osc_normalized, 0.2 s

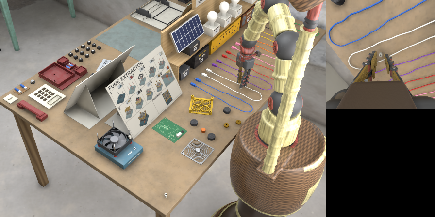R 408 -399 846, 0 0 -100, 93 -38 0, 25. Base. Camera -302 1209 2323, 44 -56 -70, -79 -61 0

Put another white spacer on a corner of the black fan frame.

[0.001, 0.000, -0.098, 0.000, 0.000, 0.000, 0.63, 0.000, 0.000, 0.000]
